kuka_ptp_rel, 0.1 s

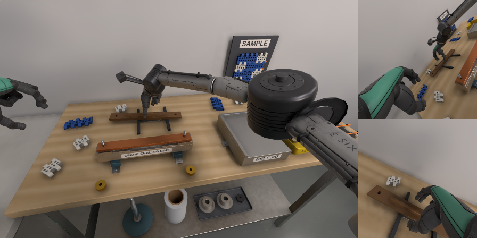R joints 98 8 -106 50 76 -48 63, 713 -1 900, 1 21 -98, 99 -11 -2, 58, tips 15 10 124, 23 83 125, 7 83 125, -10 40 66, -22 39 60. L joints 131 85 -119 116 94 -36 1, 533 272 1047, 30 -17 -94, -81 47 -35, 50, tips 15 -14 124, 24 -79 125, 6 -80 126, -10 -40 66, -21 -39 59. Torso joints 238. Base. Head -12 31. Camera 147 -18 1301, 76 -17 -63, -20 -98 3

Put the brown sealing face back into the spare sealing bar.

R: PTP_REL {A1 -0.11, A2 -0.20, A3 0.04, A4 -0.35, A5 0.06, A6 0.03, A7 -0.17}
R: GRIP(57.5)
L: PTP_REL {A1 -0.03, A2 -0.04, A3 -0.02, A4 -0.08, A5 0.08, A6 0.04, A7 -0.08}
